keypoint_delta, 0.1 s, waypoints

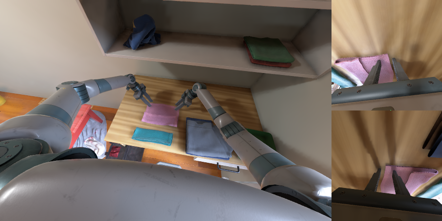R 91 764 510, -50 86 2, -17 -7 -98, 41. L -130 764 546, 48 86 -15, 17 7 98, 41. Base. Head 10 58. Camera 1582, 0 85 53, 100 0 0

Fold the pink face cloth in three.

R500505500500500499501500499 L500502500501499500500500500 B499500500 E499500
